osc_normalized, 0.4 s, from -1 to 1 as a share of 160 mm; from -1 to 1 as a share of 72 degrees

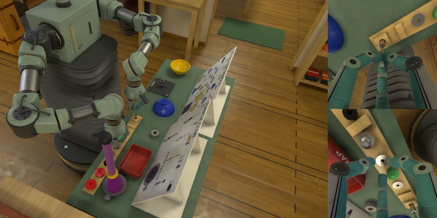R 447 -325 44, 0 -1 -100, -50 86 -1, 29, tips 0 -23 146, 20 11 146, -20 11 146. L 445 -142 95, 0 0 -100, 0 -100 0, 2, tips 0 9 146, 8 -5 147, -8 -4 146. Base. Camera 810 -808 915, -21 64 -74, 92 38 7

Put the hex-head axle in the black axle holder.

[0.000, 0.000, 0.000, 0.000, 0.000, 0.000, 0.57, 0.000, 0.000, 0.000, 0.000, 0.000, 0.000, 0.000, 0.000, 0.000, 0.023, 0.312, 0.118, 0.000, 0.000, 0.000, 1.00, 0.000, 0.000, 0.000, 0.000, 0.000, 0.000, 0.000, 0.000, 0.000, 0.000, 0.000, 0.000]
